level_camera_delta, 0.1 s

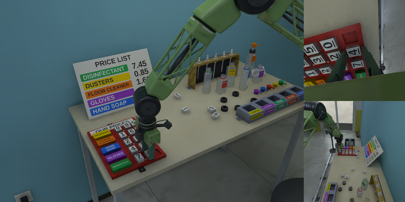R -26 697 734, 0 100 0, 49 0 -87, 43. Base. Camera 1540, -1 52 85, 100 2 0

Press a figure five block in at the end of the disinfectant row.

R500492500
